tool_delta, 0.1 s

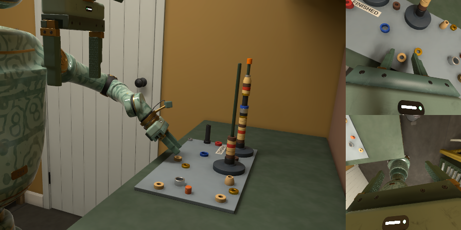R -160 68 534, 0 100 0, -28 0 -96, 110. L 35 371 1043, 72 69 -9, -12 0 -99, 46. Base. Camera 428, 1 24 97, 100 -6 0

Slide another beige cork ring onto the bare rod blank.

R500500500 L489499515500500500500 B500500500
